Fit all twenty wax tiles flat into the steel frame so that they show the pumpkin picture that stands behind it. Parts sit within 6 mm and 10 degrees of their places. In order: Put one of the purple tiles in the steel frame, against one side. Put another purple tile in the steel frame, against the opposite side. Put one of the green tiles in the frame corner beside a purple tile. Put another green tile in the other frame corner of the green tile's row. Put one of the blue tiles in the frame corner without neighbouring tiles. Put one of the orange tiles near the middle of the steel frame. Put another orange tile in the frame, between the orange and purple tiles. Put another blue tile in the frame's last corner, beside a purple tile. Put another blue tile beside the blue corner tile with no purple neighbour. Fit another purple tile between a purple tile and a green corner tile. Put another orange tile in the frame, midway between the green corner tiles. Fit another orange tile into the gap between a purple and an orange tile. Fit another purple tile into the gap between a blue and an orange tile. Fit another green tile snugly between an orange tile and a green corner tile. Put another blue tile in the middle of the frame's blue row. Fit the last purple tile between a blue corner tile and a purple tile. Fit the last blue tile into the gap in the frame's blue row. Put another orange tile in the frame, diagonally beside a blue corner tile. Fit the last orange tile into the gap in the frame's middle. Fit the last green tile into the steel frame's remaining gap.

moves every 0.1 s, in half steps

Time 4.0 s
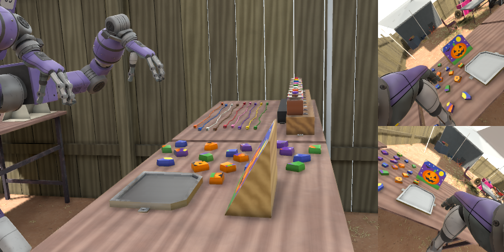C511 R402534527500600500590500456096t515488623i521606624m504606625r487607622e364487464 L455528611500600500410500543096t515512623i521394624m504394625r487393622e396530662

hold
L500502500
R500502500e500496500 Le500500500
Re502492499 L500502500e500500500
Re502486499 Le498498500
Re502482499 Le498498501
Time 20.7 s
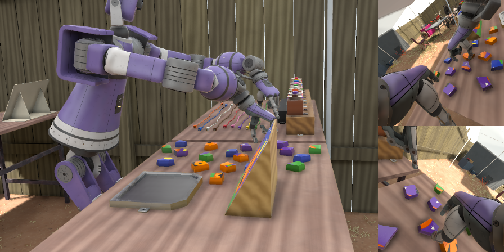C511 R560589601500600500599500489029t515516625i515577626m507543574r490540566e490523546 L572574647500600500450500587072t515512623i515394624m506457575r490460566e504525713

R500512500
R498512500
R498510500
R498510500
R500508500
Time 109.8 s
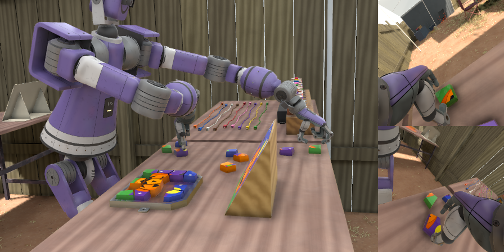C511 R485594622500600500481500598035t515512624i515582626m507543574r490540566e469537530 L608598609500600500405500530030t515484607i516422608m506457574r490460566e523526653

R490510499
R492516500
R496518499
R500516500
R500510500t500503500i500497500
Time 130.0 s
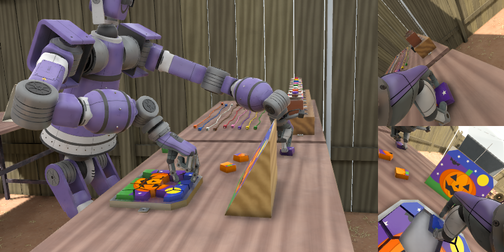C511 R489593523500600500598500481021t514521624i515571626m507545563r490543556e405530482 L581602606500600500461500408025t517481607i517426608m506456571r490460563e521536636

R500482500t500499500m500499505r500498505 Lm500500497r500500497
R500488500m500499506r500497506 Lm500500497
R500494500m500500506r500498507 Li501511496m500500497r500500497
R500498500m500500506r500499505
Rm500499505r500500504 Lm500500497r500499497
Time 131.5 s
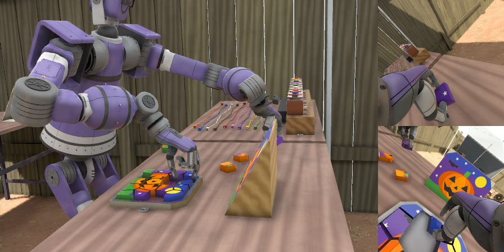C511 R489591523500600500598500481023t515521624i515574626m507544574r490540566e406528482 L566586590501600500438501422025t516481607i516426608m506455563r490458556e522533640

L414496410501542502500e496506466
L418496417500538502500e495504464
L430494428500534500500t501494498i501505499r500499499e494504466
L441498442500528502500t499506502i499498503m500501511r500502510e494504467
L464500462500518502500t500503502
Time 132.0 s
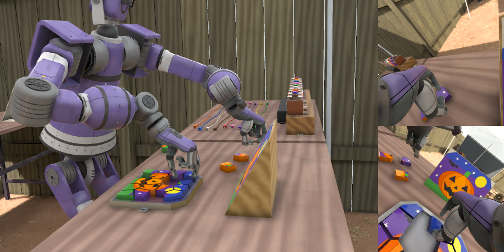C511 R489591523500600500598500481023t515521624i515574626m507544574r490540566e406528482 L545585569500600500415500447010t517471605i518436606m506457569r490459561e521535631

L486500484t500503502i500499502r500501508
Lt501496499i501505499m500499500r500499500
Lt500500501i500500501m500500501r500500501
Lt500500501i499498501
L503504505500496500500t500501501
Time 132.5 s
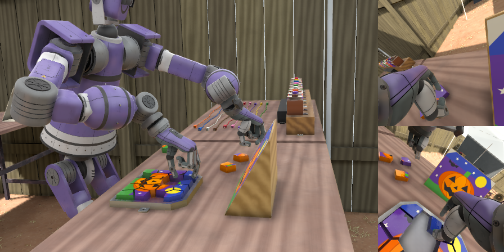C511 R489591523500600500598500481023t515521624i515574626m507544574r490540566e406528482 L544585568500600500414500449011t517471607i518435608m506457574r490460566e521535630

L504508507500494500500
L507510512500492500500
L509512515500490500500
L510514517500488500500
L512516519500486500500t499505500i499495500
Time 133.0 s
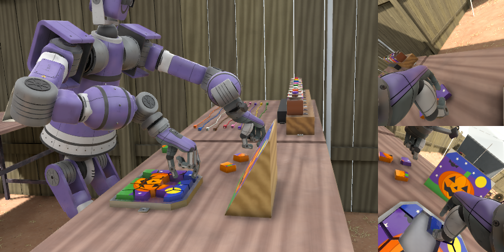C511 R489591523500600500598500481023t515521624i515574626m507544574r490540566e406528482 L547588572500600500419500441011t518472607i517435608m506457574r490460567e520536631

L513516522500484500500t499510501i499490500
L515518522500482500500t498511502i498486502
L513518522500482500500t499510502
L512518519500486500500t499506501
L510516517500488500500i500499500
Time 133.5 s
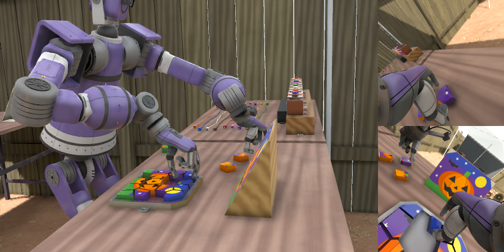C511 R489591523500600500598500481023t515521624i515574626m507544574r490540566e406528482 L550593577500600500428500430032t516486609i515420610m506457574r490460567e519539633

L510516517500488500500
L509514515500490500500
L507514512500492500500
L504512507500494500500
L503512505
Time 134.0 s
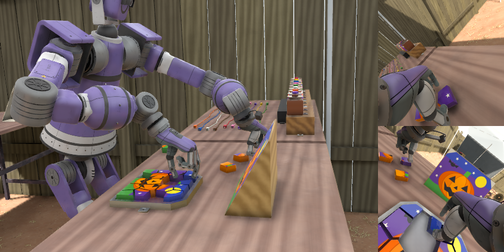C511 R489591523500600500598500481023t515521624i515574626m507544574r490540566e406528482 L552597580499600500434500425033t516486609i516420610m506457574r490460567e519540634

L501510502500498500500
L501506502
hold
hold
L500506498500498498500
L502514499
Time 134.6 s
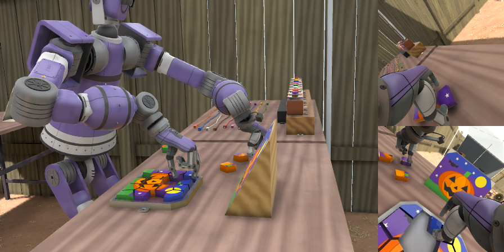C511 R489591523500600500598500481023t515521624i515574626m507544574r490540566e406528482 L552598580500600500435500424033t516486609i516420610m506457574r490460567e518541634

L500518500
L500516500
L500512500
L500508500t501497498i501503498
Lt501492498i501508498
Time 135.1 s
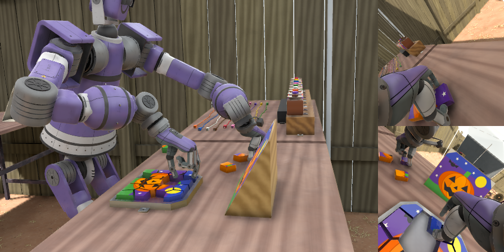C511 R489591523500600500598500481023t515521624i515574626m507544574r490540566e406528482 L552601580500600500435500424033t516486609i516420610m506457574r490460567e518542633

L500504500t501488498i501511499
Lt501490499i501511500e502494499
Lt500498499i500502499r500500499
Lt500494498i501506497m500500497r500500497
Lt501490496i502510495
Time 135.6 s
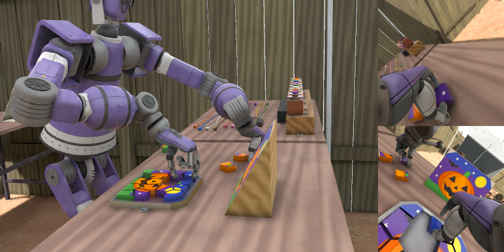C511 R489591523500600500598500481023t515521624i515574626m507544574r490540566e406528482 L552602580500600500435500424025t516481607i516426608m506457574r490460565e518542633

Lm500500497r500500497
Lt501489497i502511496m500500497r500500497
L500498500m500500497r500500497
L500480500m500500497r500500497
L499460498m500500497r500500497
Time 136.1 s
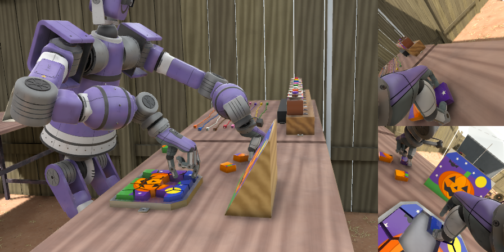C511 R489591523500600500598500481023t515521624i515574626m507544574r490540566e406528482 L552601580500600500435500424025t517481607i517425608m506457569r490460560e518541633

L487438484500506500500e517468498
L471434468500516500500m500500497r500499497e523446489
L447446441500530500500e522434469
L428464420500542502500e515430448
L417484413501546502500m500499498r500499499e506440436
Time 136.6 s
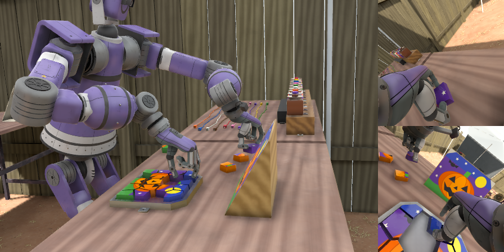C511 R489591523500600500598500481023t515521624i515574626m507544574r490540566e406528482 L542587569500600500421500438025t517481607i517425608m506456565r490459557e523528627

L424490419502542500500e495462437
L433494429500538500500e489484446
L447494441500530502500e488494458
L461496457500522502500
L473496468500516502500
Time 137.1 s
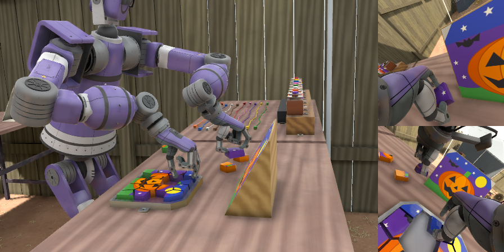C511 R489591523500600500598500481023t515521624i515574626m507544574r490540566e406529482 L526585552500600501406500465026t517481607i517425608m506455563r490458556e521523614

L486498484
hold
hold
hold
L500500500 B499498502
B495493507
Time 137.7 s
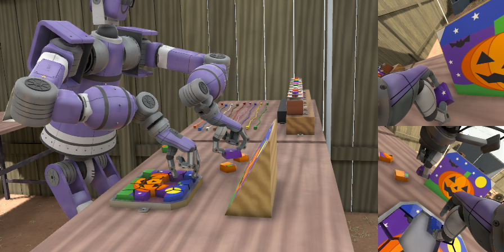C511 R489591523500600500598500481023t515521624i515574626m507544574r490540566e406528482 L525585550499600500405499468026t517481607i517425608m506455563r490458556e520523613

B489486514
B484479522
Ri500499500 B480473529
B477469534
B474466536
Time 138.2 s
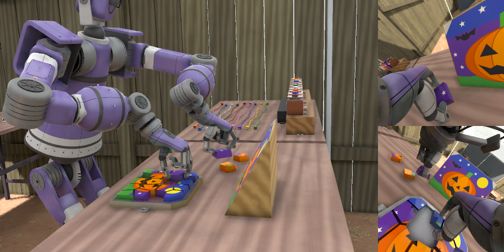C511 R483591524500600500599500489023t515521624i515573626m507544574r490540566e403529475 L516585554499600500408499460026t517481607i517425608m506455563r490458556e506523616

B473464538
L498498500500500498500 B474464538
B476466535
B479471530
L504502501 B482476525
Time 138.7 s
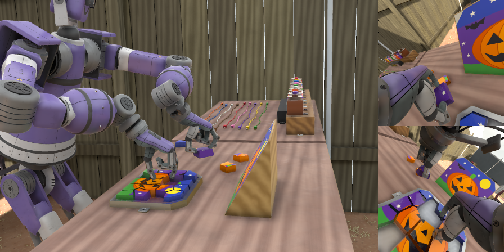C511 R473591523500600500600500502022t515521624i515573626m507544574r490540566e400529465 L502585557500600500414500449026t517481607i517425608m506455563r490458556e485523618

B487483519
B492490511
hold
hold
hold
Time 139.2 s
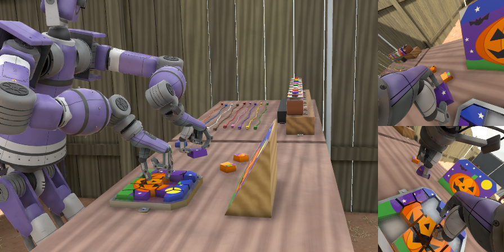C511 R470591523500600500600500506022t515521624i515573626m507544574r490540566e400529462 L498585558500600500416500446026t517481607i517425608m506455563r490458556e478523618

hold
hold
R495486488
R488472472 L499500498
R476466442 L490500483500508500500
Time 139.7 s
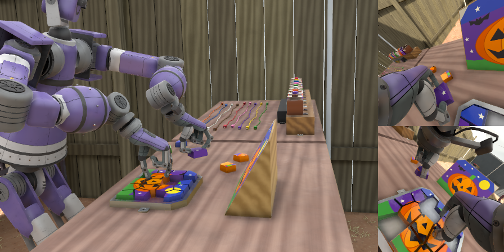C511 R469588521500600500600500505022t515521624i515573626m507544574r490540566e397526461 L498585558500600500416500446026t517481607i517425608m506455563r490458556e478523618

R462472416 L478500464500516500500
R453478393 L466500438500526500500
R447484383 L457500419500536500500
R447490377 L447500402500544500500e484494434
R448490379 L442500394500546500500e479490427
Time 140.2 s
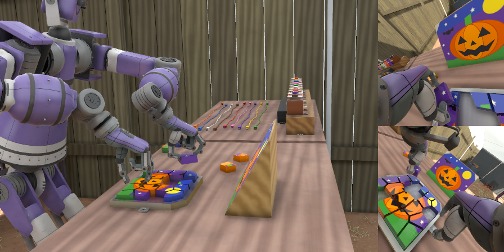C511 R457583494500600500600500506022t515521624i515573626m507544574r490540566e371512456 L489585541500600501405500469026t517481607i517425608m506455563r490458556e476523606

R449490384 L439500390498548500500e471510429
R453490391 L437502389498550500500e462542439
R458492405 L440504394498548500500e455554443
R466494423 L447508402498544500500e454548447
R476496442 L455516416498536500500e458538456
